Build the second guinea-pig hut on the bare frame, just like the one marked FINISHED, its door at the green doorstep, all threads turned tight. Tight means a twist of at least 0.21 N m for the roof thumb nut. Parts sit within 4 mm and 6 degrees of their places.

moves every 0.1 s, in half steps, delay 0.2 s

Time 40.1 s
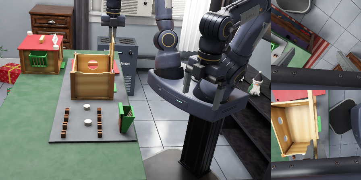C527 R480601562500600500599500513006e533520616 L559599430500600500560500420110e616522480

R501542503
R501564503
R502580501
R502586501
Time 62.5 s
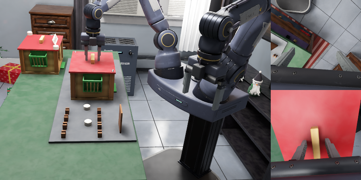C527 R458624559500600500599500514048e505529610 L559599430500600500560500420110e616522480

R503466454506498502500
R502488428508496501500
R503506409510494502500
R504518399510494502500
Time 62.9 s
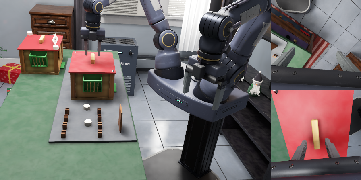C527 R458615554499600503599500514048e506528608 L559599430500600500560500420110e616522480

R504518399512494502500
R504520399511494504500
R505524403509494504500
R505538408510494502500
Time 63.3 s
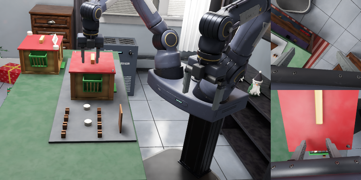C527 R458618533498599511598500518052e494535593 L558599430500600500560500420110e616522480

R503554418508496501500
R503574437506496502500
R501588458503498503500
R502596479e474552460
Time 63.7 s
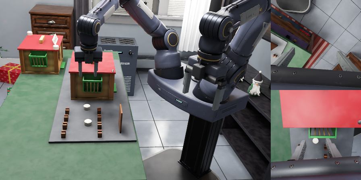C527 R459626513496598519598499522052e487545572 L559599430500600500560500420110e616522480

R500590494
R500572500
R501546503500498500500
R501522503
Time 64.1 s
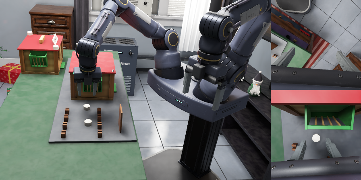C527 R459646507495598521597500523052e483555563 L559599430500600500560500420110e616522480

R501508503
hold
hold
R502516501
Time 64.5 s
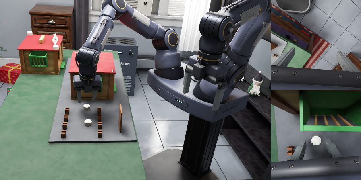C527 R459653507495598521597500524052e481558561 L559599430500600500560500420110e616522480

R502534501498500499460
R501538503498500499460
R501528503498500499460
R503514503500500500460
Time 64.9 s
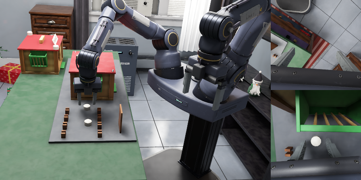C527 R459656507495598520597500524052e481560561 L559599430500600500560500420110e616522480

R501504503500500500465
hold
hold
hold
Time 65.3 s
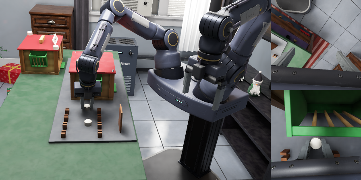C527 R459660507495598520597500524028e480562560 L559599430500600500560500420110e616522480

hold
R499476502
R499450502
R502424501
R502406501
R501396503
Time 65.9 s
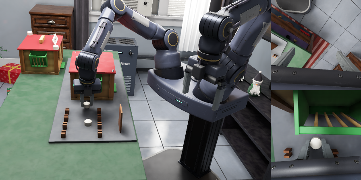C527 R459655507495598520597500524028e481559561 L559599430500600500560500420110e616522480

R500396506500498500500e517464523
R495398519500494500500
R488408538502488501500
R481426561500480500500
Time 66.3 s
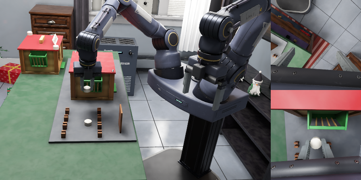C527 R459634507495598519597500524028e485550566 L559599430500600500560500420110e616522480

R474446580500472500500
R468470595500468500500
R467488597500466500500
R467496599502466501500
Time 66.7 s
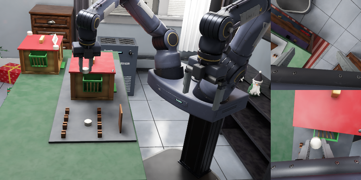C527 R455618519492598519592500538028e489541578 L559599430500600500560500420110e616522480

R466498600502464501500
R468498601500466500500
R469498599500466500500
R469498599500464500500e527488564
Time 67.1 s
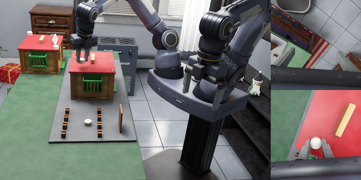C527 R447617540487598516580500561028e493536595 L559599430500600500560500420110e616522480

R467498597500466500500
R467500599500466500500
R469500597502466501500
R470498596502466501500
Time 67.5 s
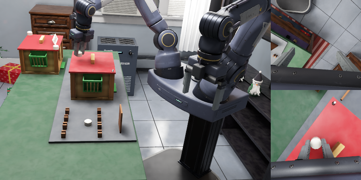C527 R440617561484598512562500579028e499533608 L559599430500600500560500420110e616522480

R471498587500468500500
R479498567499476502500
R487498544501486503500
R493498523502492501500
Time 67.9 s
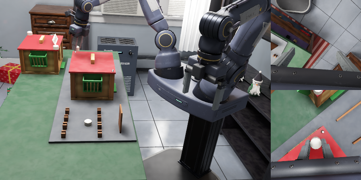C527 R433617581481598508540500591028e505531616 L559599430500600500560500420110e616522480

hold
hold
hold
L483510511500500500460
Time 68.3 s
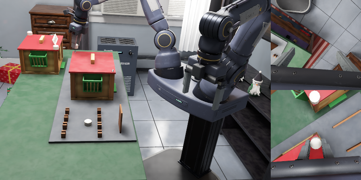C527 R431617587480598507534500594028e506531618 L558599430500600500560500420110e616522480

L459524523500498500460
L436538533500498500460
L422544541
L416548545500498500460
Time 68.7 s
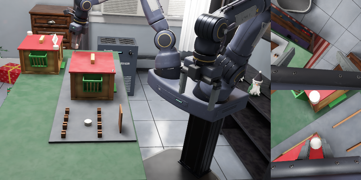C527 R431617587480598507534500594028e506531618 L554601432500600500561500421110e613522479

L416550545499498502460
L414550546499498502500
L414548546
L414550546500498500500
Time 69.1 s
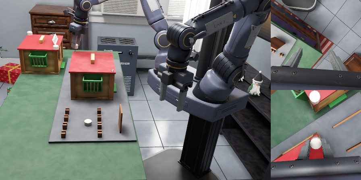C527 R431617587480598507534500594028e506531618 L536612441501600500562500422063e601525474

L416550545
L415550544499498502500
L414550546501496503500
L415550544
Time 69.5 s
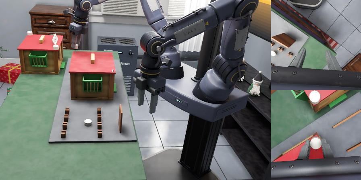C527 R431617587480598507534500594028e506531618 L518623451501600500563499422052e585530471

L415550544499498502500
L415548543499498502500
L415550544499498502500
L414550546
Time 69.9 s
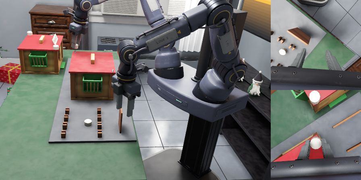C527 R431617587480598507534500594028e506531618 L499634460501600500565500424052e566538472

L417548543499498502500
L417548543
L423546539499498502500
L441536531
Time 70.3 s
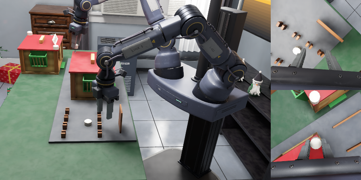C527 R431617587480598507534500594028e506531618 L480645470501600500566499425052e549551477

L462522520502498501500
L484508509
L495502502
L502498501499500502500
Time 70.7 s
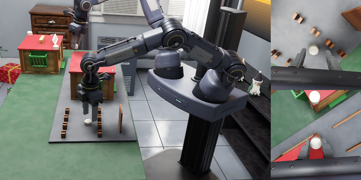C527 R431617587480598507534500594028e507530618 L466653477501600500567499426052e538563483

L503498499
L503500499
L501514496499500502500
L501530496499498502460
